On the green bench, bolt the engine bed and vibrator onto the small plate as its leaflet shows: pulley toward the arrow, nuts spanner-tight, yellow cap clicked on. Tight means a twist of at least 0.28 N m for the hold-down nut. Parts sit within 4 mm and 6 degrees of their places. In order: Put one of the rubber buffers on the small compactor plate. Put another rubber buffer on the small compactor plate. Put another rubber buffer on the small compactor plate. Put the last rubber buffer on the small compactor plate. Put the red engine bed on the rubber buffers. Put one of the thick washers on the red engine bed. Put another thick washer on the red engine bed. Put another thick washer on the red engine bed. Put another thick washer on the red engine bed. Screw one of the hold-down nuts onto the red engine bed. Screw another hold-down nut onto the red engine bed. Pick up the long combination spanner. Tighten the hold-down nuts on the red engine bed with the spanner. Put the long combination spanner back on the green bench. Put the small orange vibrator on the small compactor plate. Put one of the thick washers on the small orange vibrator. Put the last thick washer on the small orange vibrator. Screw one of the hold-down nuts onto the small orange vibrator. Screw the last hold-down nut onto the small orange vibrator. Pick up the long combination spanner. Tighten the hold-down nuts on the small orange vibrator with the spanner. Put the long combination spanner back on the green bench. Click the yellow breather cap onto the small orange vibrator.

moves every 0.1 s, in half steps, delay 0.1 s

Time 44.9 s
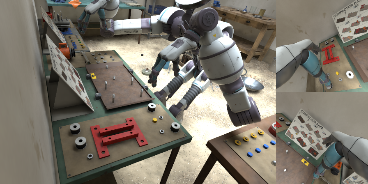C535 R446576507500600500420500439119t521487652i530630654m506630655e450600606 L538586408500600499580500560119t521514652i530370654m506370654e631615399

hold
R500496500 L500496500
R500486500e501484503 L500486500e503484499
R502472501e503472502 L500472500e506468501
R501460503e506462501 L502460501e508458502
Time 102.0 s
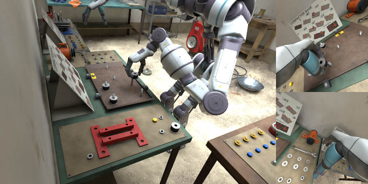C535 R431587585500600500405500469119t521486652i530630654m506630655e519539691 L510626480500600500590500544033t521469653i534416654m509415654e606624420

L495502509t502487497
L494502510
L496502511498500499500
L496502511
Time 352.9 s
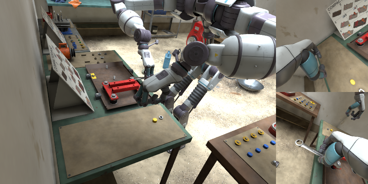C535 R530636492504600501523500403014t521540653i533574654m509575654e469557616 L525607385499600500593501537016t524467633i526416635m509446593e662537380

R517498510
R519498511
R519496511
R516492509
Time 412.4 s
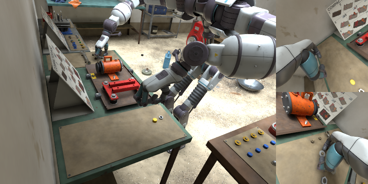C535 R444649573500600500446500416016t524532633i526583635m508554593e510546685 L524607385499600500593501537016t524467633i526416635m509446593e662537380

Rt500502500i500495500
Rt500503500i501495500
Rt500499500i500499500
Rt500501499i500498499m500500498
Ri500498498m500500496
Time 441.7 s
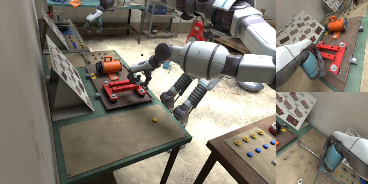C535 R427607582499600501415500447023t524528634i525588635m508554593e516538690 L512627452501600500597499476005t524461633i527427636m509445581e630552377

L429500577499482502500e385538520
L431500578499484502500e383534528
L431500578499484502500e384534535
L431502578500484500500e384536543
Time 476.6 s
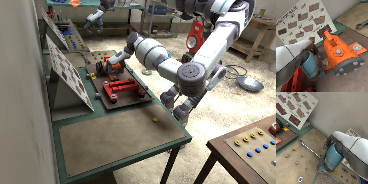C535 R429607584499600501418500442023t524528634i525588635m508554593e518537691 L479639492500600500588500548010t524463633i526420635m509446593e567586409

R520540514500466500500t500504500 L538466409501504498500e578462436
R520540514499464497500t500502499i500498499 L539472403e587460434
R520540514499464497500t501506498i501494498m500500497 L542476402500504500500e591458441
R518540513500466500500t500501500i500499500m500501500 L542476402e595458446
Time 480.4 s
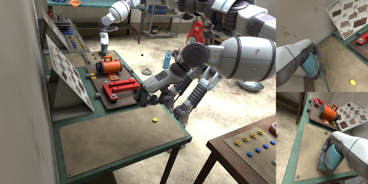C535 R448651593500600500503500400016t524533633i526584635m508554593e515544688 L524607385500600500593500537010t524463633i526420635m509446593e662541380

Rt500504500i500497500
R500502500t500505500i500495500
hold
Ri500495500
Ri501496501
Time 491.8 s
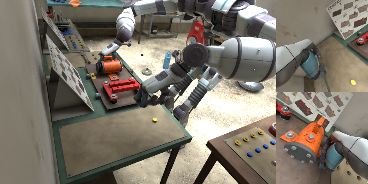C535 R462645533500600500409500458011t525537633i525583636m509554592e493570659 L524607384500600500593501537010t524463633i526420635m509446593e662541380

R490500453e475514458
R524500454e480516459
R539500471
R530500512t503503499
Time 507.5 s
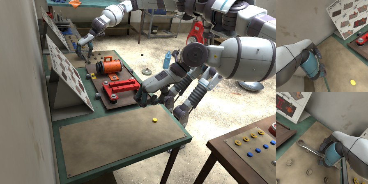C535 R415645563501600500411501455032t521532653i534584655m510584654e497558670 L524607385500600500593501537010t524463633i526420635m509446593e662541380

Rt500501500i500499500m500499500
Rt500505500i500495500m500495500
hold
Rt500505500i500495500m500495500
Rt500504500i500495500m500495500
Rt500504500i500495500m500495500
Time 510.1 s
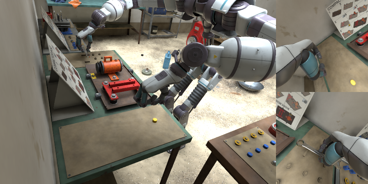C535 R415630563500600500411500455014t521541653i534575654m509575654e498553673 L524607385500600500593500537010t524463633i526420635m509446593e662541380

R508408482500490500500e498472503
R519420467499480497500
R528440447499472497500
R539464428499468497500
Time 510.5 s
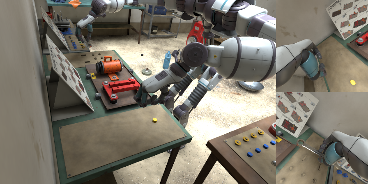C535 R417611559500600500414500448014t521541653i534575654m509575654e498548673 L524607385500600500593501537010t524463633i526420635m509446593e662541380

R546484418500468496500
R547494416500468496500
R546498418497466496500e470508460
R546500418497468496500e469508457
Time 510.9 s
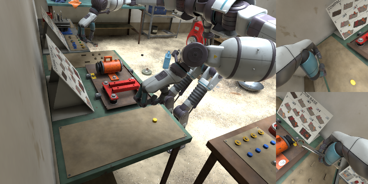C535 R427606543502600500429502429014t521541653i534575654m509575654e492550666 L524607385500600500593500537010t524463633i526420635m509446593e662541380

R551498421497468496500e470510456
R560502426497468496500e473512457
R568500437499468497500
R577498449499468497500
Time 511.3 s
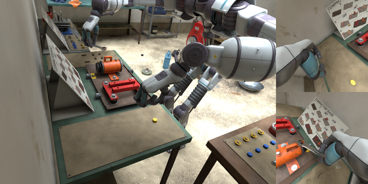C535 R438606526505600500449502414014t521541653i534575654m509576654e486552657 L524607385500600500593500537010t524463633i526420635m509446593e662541380

R587498464497468496500
R592498476497468496500
R594500484497468496500
R593500486498466495500e497500496
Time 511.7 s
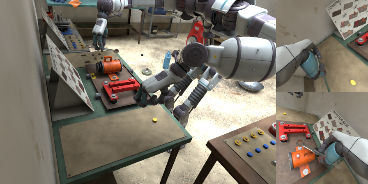C535 R456606517506600500471502404014t521541653i534575654m509576654e484554654 L524607385500600500593500537010t524463633i526420635m509446593e662541380

R595500487500466496500e495500493
R596498485500468496500e494504490
R596500485498468495500e493508487
R593500486498468495500
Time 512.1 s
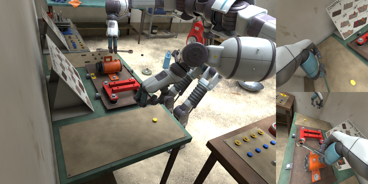C535 R477606514508600502495502400014t521541653i534575654m509576654e483554652 L524607385500600500593500537010t524463633i526420635m509446593e662541380

R592506488500468496500
R590514487500468496500
R578538489500468496500
R559562492497468496500e496532475
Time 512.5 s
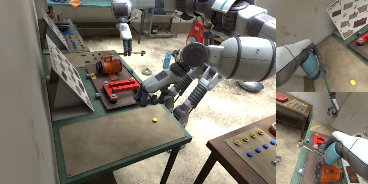C535 R497607511509600503520501402014t521541653i534575654m509576654e481558648 L524607385500600500593500537010t524463633i526420635m509446593e662541380

R535580495497472496500e500536479
R513584498499480497500e503538483
R504576500501490498500e506534490
R502562501e506526497
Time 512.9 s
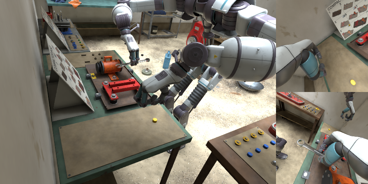C535 R505623509511599504539500408014t521541653i534575654m509576654e481565643 L524607385500600500593500537010t524463633i526420635m509446593e662541380

R500544500e505516498
R499532502500500500500
R500520500
R502518501
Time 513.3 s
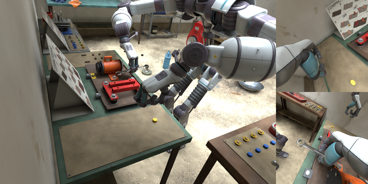C535 R505634510511599505540500408014t521541653i534575654m509576654e482570642 L524607385500600500593501537010t524463633i526420635m509446593e662541380

R500512500
hold
R500498500
hold
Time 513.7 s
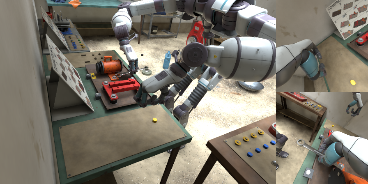C535 R506637510511599505540500409014t521541653i534575654m509576654e482571642 L524607385500600500593500537010t524463633i526420635m509446593e662541380

hold
R498502503500496500500
R496504507500492500500t501520493i498489496m500489495
R495504509500492500500
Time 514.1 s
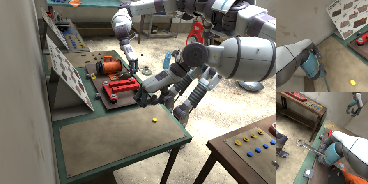C535 R506637510511599505541500409014t521541653i534575654m509576654e482571642 L524607385500600500593500537010t524463633i526420635m509446593e662541380

R495504509500492500500
R495504509500490500500
R495504509501490498500
R495504509501492498500
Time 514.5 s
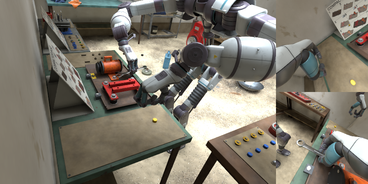C535 R504638512511599505547500412014t520540653i534574654m510575654e483571642 L524607385500600500593500537010t524463633i526420635m509446593e662541380

R496504507500492500500
R494504503500494500500
R495502497
R494500494
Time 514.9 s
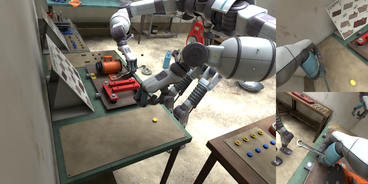C535 R503639513511599506552499415014t520540653i534574654m510575654e483572642 L524607385500600500593500537010t524463633i526420635m509446593e662541380

R492500493502500501500
R493500492
R498502492
R497500496
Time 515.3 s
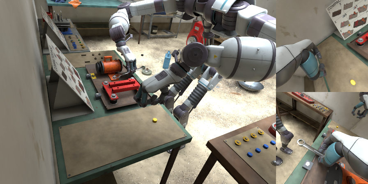C535 R502639512511599507552500415014t521540653i534575654m509575654e482572640 L524607385500600500593500537010t524463633i526420635m509446593e662541380

R495500502
R496498500
R502498497
R500498496
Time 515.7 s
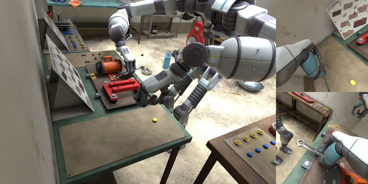C535 R501639512511599507552500415014t521540653i534575654m509575654e482572640 L524607385500600500593500537010t524463633i526420635m509446593e662541380

R497500498
R497500498
R498500495
R497498494
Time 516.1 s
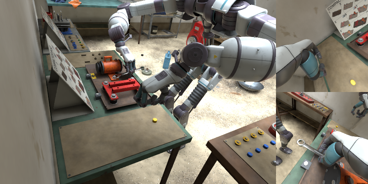C535 R501639511511599507552500415014t521540653i534575654m509575654e482572640 L524607385500600500593500537010t524463633i526420635m509446593e662541380

R494498494
R492498493
R492500493
R494500494
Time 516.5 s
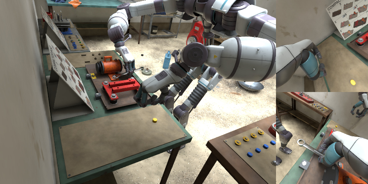C535 R500639510511599507552500415014t521540653i534575654m509574654e481573638 L524607385500600500593500537010t524463633i526420635m509446593e662541380

R496498495
R497498496
hold
hold
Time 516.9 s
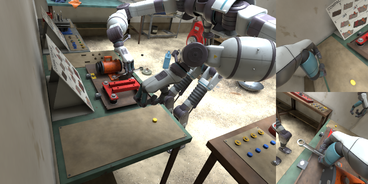C535 R499639509511599507552500415014t521540653i534575654m509575654e481573637 L524607385500600500593500537010t524463633i526420635m509446593e662541380

hold
R504498493500508500500e499494502
R507498488500516500500e498494503
R507498488498516499500
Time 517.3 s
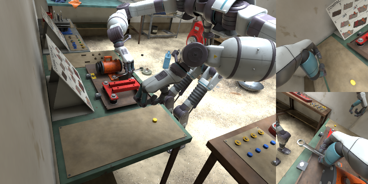C535 R499639508511599507549500413014t521540653i534574654m509574654e481573637 L524607385500600500593501537010t524463633i526420635m509446593e662541380

R506500490498512499500
hold
hold
Rt502523493i498491497m499491496
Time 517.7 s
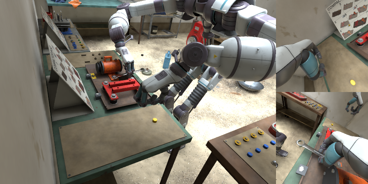C535 R500639506512599505542500409014t521539653i534574654m509574654e481572638 L524607385500600500593501537010t524463633i526420635m509446593e662541380

hold
R502500497500502500500
R504500489500512500500
R508498482500522500500
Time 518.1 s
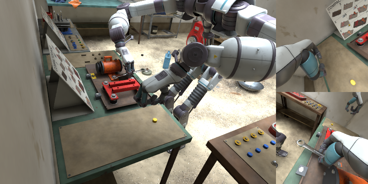C535 R500640506512599506541500409014t521539653i533574654m509574654e481573638 L524607385500600500593500537010t524463633i526420635m509446593e662541380

R507498479497522501500
R506498481497518501500
hold
hold
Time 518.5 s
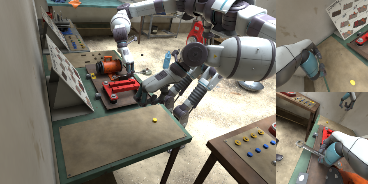C535 R501639503512599504527500404014t520538653i533573654m509574654e481574638 L524607385500600500593500537010t524463633i526420635m509446593e662541380

R501498494
R501498494
R500498496
R499498502500494500500
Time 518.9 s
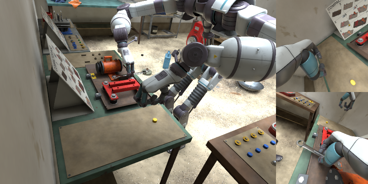C535 R501639503512599503527500404014t520539653i533573654m509574653e481574638 L524607385500600500593500537010t524463633i526420635m509446593e662541380

R498498508500486500500
R501500510
R507500508
R511498509
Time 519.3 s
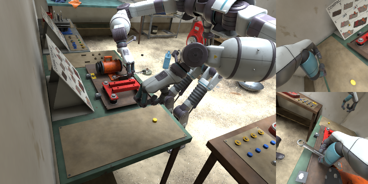C535 R502640504512599504533500405014t521539653i533574654m509574654e481573638 L524608384500600500593500537010t524463633i526420635m509446593e662541380

R515498511
R517498510e502492508
R517496510
R514490508
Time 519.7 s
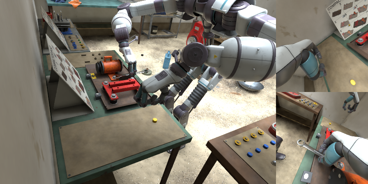C535 R505639506512599504533500405014t521540653i533574654m509574654e482573640 L524607385500600500593501537010t524463633i526420635m509446593e662541380

R509486508
R504478505
R502472501
R500462500
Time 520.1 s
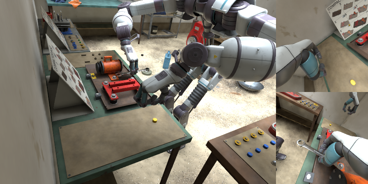C535 R507636508512599504533500406014t521540653i533574654m509574654e482571642 L524607385500600500593500537010t524463633i526420635m509446593e662541380

R500452500
R501434498
R500418500e487462499
R496408503500496500500e486456501
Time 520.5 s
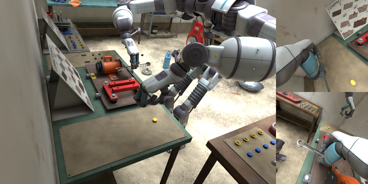C535 R507624507512599504533500405014t521540653i533574654m509575654e481568642 L524607385500600500593500537010t524463633i526420635m509446593e662541380

R491408511501492498500e491458504
R474418529501482498500e498462512
R459436548502470497500e502464522
R448462565502464497500e509478526
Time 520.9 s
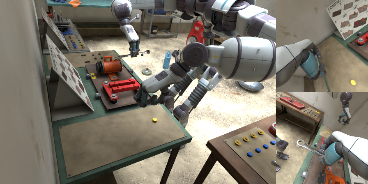C535 R503605512511599505542500409014t521540653i533574654m509575654e479558644 L524607385500600500593500537010t524463633i526420635m509446593e662541380

R441482572504464497500e512488527
R439496576504464497500e511492525
R439502576504464497500e510494519
R438502578504464497500e507494516
